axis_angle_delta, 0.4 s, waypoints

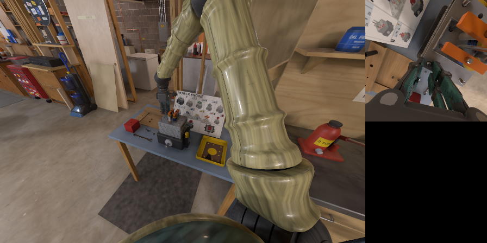R 795 -326 217, 0 -1 -100, -75 67 -1, 21. Base. Head -32 38. Camera 124 -46 683, 67 -42 -62, -53 -85 0

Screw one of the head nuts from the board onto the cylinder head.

position: -1.2 0.3 0.0; rotation: 0.01 0.01 1.00 45.5; gripper: 0.9
base: 0.0 0.0 -0.1
head: 0.1 -0.1
